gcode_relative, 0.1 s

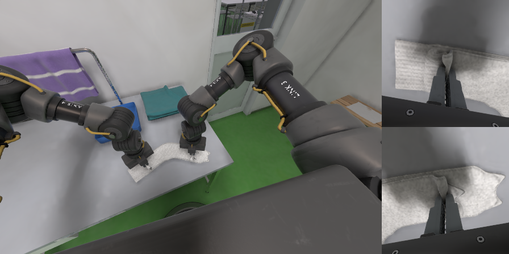R 402 -103 819, 0 1 -100, -39 -92 -1, 4. L 404 130 819, 0 0 -100, 44 -90 0, 4. Base. Head -15 52. Camera 122 -20 1400, 59 -16 -79, -26 -97 0

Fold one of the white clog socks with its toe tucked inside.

T1 G91 G1 X-1.8 Y-2.5 Z-0.7 A0.0 B0.0 C0.0 S14.2
T2 G91 G1 X-0.5 Y2.2 Z-0.5 A0.0 B0.0 C0.0 S13.9
